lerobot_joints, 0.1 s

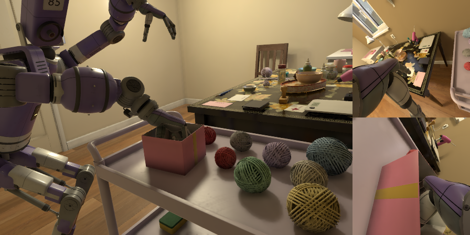R joints -48 108 73 98 51 -51 15, 604 -431 739, 9 -49 -87, 95 31 -8, 53, tips 14 11 125, 24 79 125, 6 79 126, -10 40 65. L joints 153 13 -73 74 74 -100 58, 600 -7 1070, 0 0 -100, -100 0 0, 96, tips 15 12 123, 21 -106 124, 4 -106 125, -13 -107 122. Torso joints 222. Camera 573 -1052 1041, 6 95 -29, 99 -9 -9
{"right_j1.pos": -47.7, "right_j2.pos": 108.5, "right_j3.pos": 73.3, "right_j4.pos": 98.5, "right_j5.pos": 51.3, "right_j6.pos": -50.7, "right_j7.pos": 15.4, "right_grip.pos": 55, "right_thumb_x.pos": 14.4, "right_thumb_y.pos": 11.1, "right_thumb_z.pos": 124.7, "right_index_x.pos": 23.5, "right_index_y.pos": 78.8, "right_index_z.pos": 125.4, "right_middle_x.pos": 6.1, "right_middle_y.pos": 78.9, "right_middle_z.pos": 125.7, "right_ring_x.pos": -10.1, "right_ring_y.pos": 40.1, "right_ring_z.pos": 65.1, "left_j1.pos": 152.8, "left_j2.pos": 12.9, "left_j3.pos": -72.6, "left_j4.pos": 74.4, "left_j5.pos": 74.0, "left_j6.pos": -100.3, "left_j7.pos": 58.3, "left_grip.pos": 100, "left_thumb_x.pos": 15.1, "left_thumb_y.pos": 12.0, "left_thumb_z.pos": 123.1, "left_index_x.pos": 21.1, "left_index_y.pos": -105.7, "left_index_z.pos": 124.2, "left_middle_x.pos": 4.0, "left_middle_y.pos": -106.2, "left_middle_z.pos": 125.3, "left_ring_x.pos": -12.5, "left_ring_y.pos": -106.9, "left_ring_z.pos": 121.5, "t1.pos": 222.0}

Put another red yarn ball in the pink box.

{"right_j1.pos": -47.1, "right_j2.pos": 108.4, "right_j3.pos": 73.4, "right_j4.pos": 98.8, "right_j5.pos": 51.7, "right_j6.pos": -51.3, "right_j7.pos": 15.2, "right_grip.pos": 63, "right_thumb_x.pos": 14.9, "right_thumb_y.pos": 8.4, "right_thumb_z.pos": 124.7, "right_index_x.pos": 23.5, "right_index_y.pos": 84.2, "right_index_z.pos": 125.4, "right_middle_x.pos": 6.0, "right_middle_y.pos": 84.5, "right_middle_z.pos": 125.7, "right_ring_x.pos": -10.1, "right_ring_y.pos": 40.1, "right_ring_z.pos": 66.1, "left_j1.pos": 152.8, "left_j2.pos": 12.9, "left_j3.pos": -72.6, "left_j4.pos": 74.4, "left_j5.pos": 74.0, "left_j6.pos": -100.3, "left_j7.pos": 58.3, "left_grip.pos": 100, "left_thumb_x.pos": 15.1, "left_thumb_y.pos": 12.0, "left_thumb_z.pos": 123.1, "left_index_x.pos": 21.1, "left_index_y.pos": -105.7, "left_index_z.pos": 124.2, "left_middle_x.pos": 4.0, "left_middle_y.pos": -106.2, "left_middle_z.pos": 125.3, "left_ring_x.pos": -12.5, "left_ring_y.pos": -106.9, "left_ring_z.pos": 121.5, "t1.pos": 222.0}
